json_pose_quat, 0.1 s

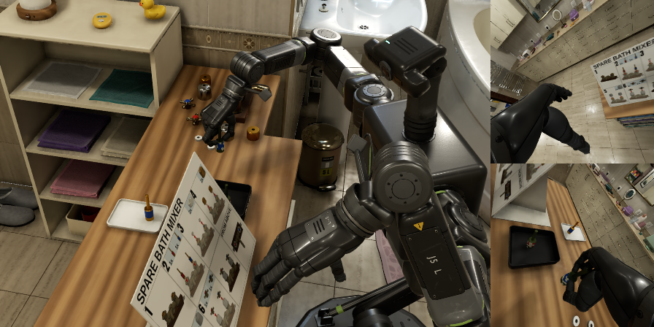R 432 -330 912, 0 0 -100, 88 48 0, 9, tips 18 30 107, 18 62 108, 7 45 62, -10 43 56, -22 42 50. L 407 393 1214, 0 0 -100, -100 0 0, 96, tips 15 12 123, 21 -106 124, 4 -106 125, -13 -107 122, -28 -104 102. Base. Camera 579 870 1838, -14 -76 -64, -99 16 2
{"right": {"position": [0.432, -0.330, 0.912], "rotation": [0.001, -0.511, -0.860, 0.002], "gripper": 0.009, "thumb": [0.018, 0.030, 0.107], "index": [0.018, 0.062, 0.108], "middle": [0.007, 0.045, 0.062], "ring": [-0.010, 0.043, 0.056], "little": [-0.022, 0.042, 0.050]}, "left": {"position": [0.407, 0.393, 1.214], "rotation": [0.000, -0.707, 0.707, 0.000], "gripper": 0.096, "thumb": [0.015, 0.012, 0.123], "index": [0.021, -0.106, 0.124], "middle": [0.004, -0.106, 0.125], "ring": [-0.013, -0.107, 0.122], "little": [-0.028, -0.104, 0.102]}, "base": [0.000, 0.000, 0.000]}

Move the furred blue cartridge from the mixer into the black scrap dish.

{"right": {"position": [0.449, -0.280, 0.898], "rotation": [0.001, -0.476, -0.879, 0.000], "gripper": 0.000, "thumb": [0.018, 0.035, 0.104], "index": [0.019, 0.056, 0.105], "middle": [0.007, 0.045, 0.063], "ring": [-0.011, 0.042, 0.057], "little": [-0.021, 0.041, 0.051]}}
